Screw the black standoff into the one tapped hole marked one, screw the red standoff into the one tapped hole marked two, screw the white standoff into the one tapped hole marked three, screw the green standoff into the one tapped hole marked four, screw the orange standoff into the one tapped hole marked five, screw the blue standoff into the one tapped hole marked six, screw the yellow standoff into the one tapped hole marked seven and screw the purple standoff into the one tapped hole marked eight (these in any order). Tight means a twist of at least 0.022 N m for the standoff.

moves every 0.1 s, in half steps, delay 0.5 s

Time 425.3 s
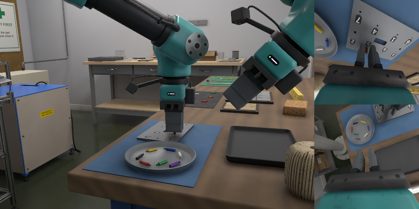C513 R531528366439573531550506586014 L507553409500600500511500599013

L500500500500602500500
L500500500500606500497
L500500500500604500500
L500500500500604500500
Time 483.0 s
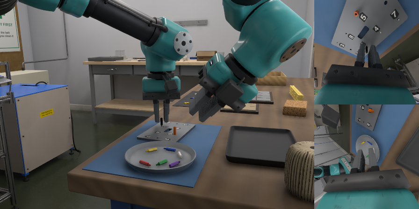C513 R517537380439573531579561510014 L499551426500600500401500486012

L500500500500396500500
L500500500500396500500
L500500500500396500500
L500500500500394500500
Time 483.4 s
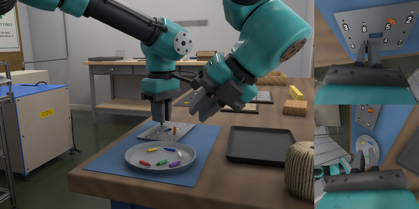C513 R517537380439573531579561510014 L499551426500600500441500419012

L500500500500394500500
L500500500500394500500
L500500500500394500500
L500500500500396500500
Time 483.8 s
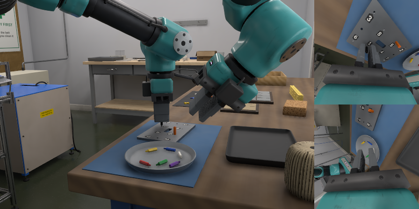C513 R517537380439573531579561510014 L499551426500600500517500401012

L500500500500394500500
L500500500500396500500
L500500500500396500500
L500500500500396500500
